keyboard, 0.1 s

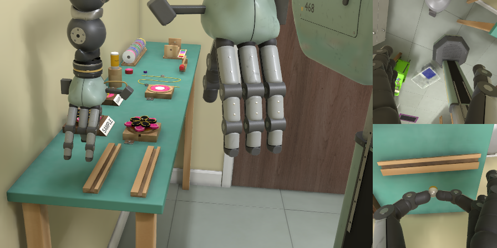R -196 408 865, -2 100 0, -8 0 -100, 7, tips 0 -16 130, 23 86 141, 0 9 131, -23 83 144. L 57 177 461, 0 100 0, -24 0 97, 126, tips 0 76 145, 23 -74 147, 0 -74 147, -23 -74 147. Base. Camera 488, 2 39 92, 100 -4 0

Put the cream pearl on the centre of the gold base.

R> d9 r6 w20 x7
